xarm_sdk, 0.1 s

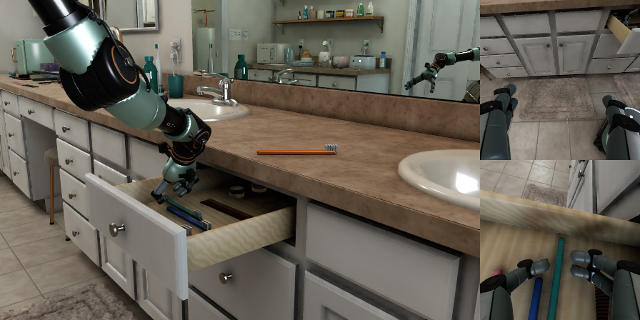R 538 -361 24, 44 34 -83, 80 -57 19, 27, tips 0 -22 130, 12 22 131, -12 22 131. L 474 307 160, 56 -54 -63, -74 -67 -8, 126, tips 0 75 145, 12 -74 147, -12 -74 147. Camera -545 -671 407, 96 12 -25, 12 -99 0
right.set_servo_cartesian([537.7, -361.3, 24.1, 167.0, -31.6, 61.2])
right.set_gripper_position(182)
right.move_thumb(0.0, -22.5, 129.6)
right.move_index(11.5, 21.7, 130.5)
right.move_middle(-11.5, 21.5, 131.2)
left.set_servo_cartesian([473.7, 307.0, 160.0, -172.4, -50.7, -54.0])
left.set_gripper_position(850)
left.move_thumb(0.0, 75.2, 145.4)
left.move_index(11.5, -74.1, 146.5)
left.move_middle(-11.5, -74.1, 146.5)

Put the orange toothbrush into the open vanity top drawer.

right.set_servo_cartesian([519.9, -368.5, 35.8, 167.4, -29.0, 53.1])
right.set_gripper_position(197)
right.move_thumb(0.0, -23.5, 129.7)
right.move_index(11.5, 22.9, 130.5)
right.move_middle(-11.5, 22.8, 131.1)
left.set_servo_cartesian([473.4, 307.1, 160.1, -172.2, -50.7, -54.1])
